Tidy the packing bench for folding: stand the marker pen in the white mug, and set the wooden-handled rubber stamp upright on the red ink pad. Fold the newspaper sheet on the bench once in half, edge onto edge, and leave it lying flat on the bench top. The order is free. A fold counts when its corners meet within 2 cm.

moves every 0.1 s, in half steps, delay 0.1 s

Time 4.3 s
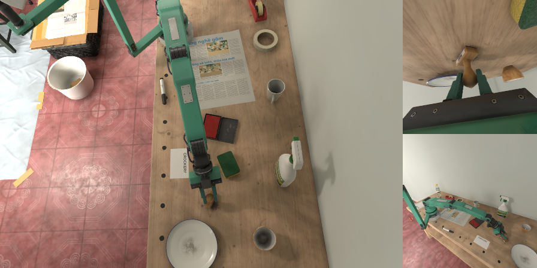C568 R485765286514571431598500519029

R498450518
R499440535
R499452549500498500500
R500462558
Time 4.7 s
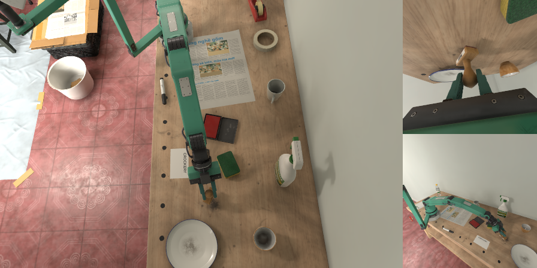C568 R484757289514571430598500519029

R501470568
R502482580502496501500
R502492595
R504500608502496501500
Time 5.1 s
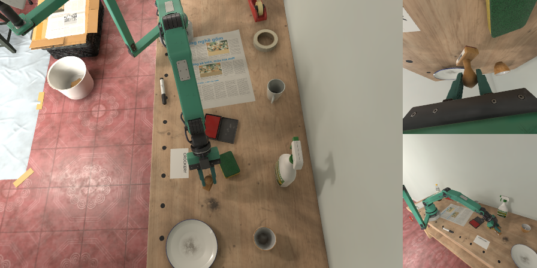C568 R485752300515570430598500520029

R503504619500496500500
R503506626500494500500
R504506632
R504504632502494501500
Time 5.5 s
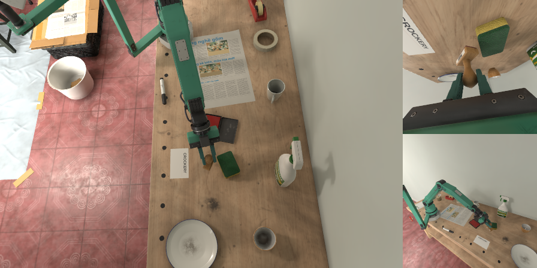C568 R485753323517570430597500524029

R504504632503494499500
R504504632502492501500
R505504630502492501500
R505504620502492501500
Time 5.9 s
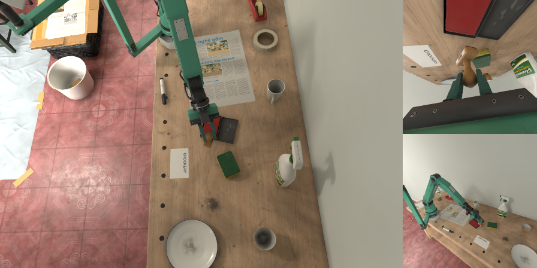C568 R486753346519570431596500527029

R504504603503494499500
R504504570
R503504535500498500500
hold
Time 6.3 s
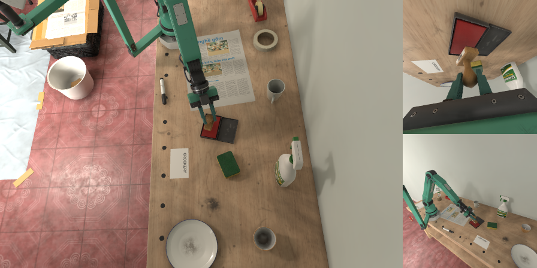C568 R486753362522571433595500531029

hold
hold
R500514500
R500528500
R500540500
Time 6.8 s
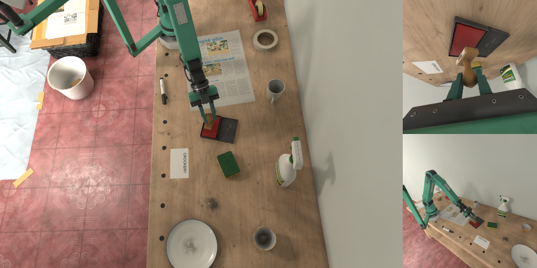C568 R486754363522570432595500531029

R500540500500500500526
R500528500
hold
hold
